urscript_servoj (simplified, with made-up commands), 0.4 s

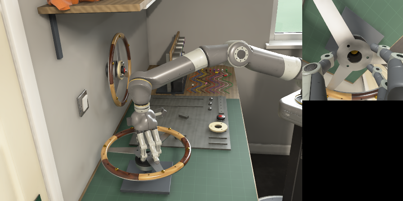R joints 29 62 16 45 -40 89 -121, 751 -287 154, 1 1 -100, 22 97 1, 152, tips 0 -52 180, 30 52 181, 0 124 158, -30 52 181. Torso joints 811. Base. Camera 1325 634 879, -50 -75 -43, -81 58 -6
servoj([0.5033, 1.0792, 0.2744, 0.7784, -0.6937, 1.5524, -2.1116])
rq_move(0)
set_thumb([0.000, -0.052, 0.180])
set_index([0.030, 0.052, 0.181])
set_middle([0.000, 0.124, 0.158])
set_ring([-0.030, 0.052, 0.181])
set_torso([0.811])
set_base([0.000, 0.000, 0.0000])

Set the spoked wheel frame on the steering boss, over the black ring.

servoj([0.5083, 1.0831, 0.2774, 0.7997, -0.6849, 1.5206, -2.0970])
rq_move(25)
set_thumb([0.000, -0.017, 0.174])
set_index([0.033, 0.028, 0.179])
set_middle([0.000, 0.125, 0.156])
set_ring([-0.032, 0.028, 0.178])
set_base([0.000, 0.000, -0.0001])
